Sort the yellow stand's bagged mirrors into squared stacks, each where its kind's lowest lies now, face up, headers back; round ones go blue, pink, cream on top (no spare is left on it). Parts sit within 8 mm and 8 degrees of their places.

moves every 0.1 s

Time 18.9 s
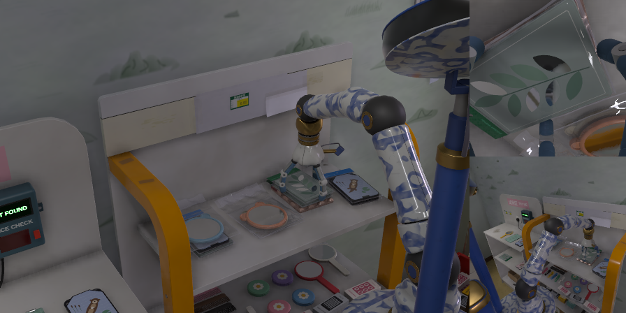C528 R549737630500600500454500411118t500428646i554527648m440533647e580648559

R499487498t500498500i502501500m499500500
R497483495t500497500i503501500m498501500
R490487485t500495500i510507500m494505500
R481493473t500493500i514511499m490508499
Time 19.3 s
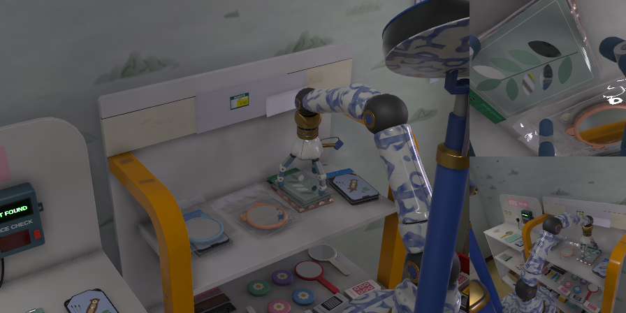C528 R546731627500600500454500411127t500423646i559530648m437534647e581646556

R473497462500499500500t500489497i517513495m487509496
R468499455t500486494i516512492m486509493
R467500453500499500500t500484490i516511489m485509490
R467502453t500483487i517511488m484510488
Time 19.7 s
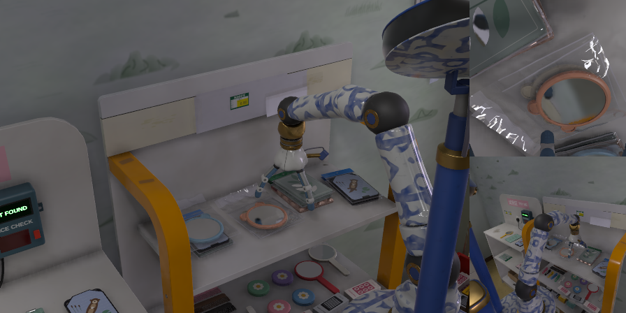C528 R533730609500600501456501410142t500407640i579545641m420545641e578640546

R471506459500499501500t500484487i516510488m484510488
R477512467
R486517480499499500500i506503495
R493520492
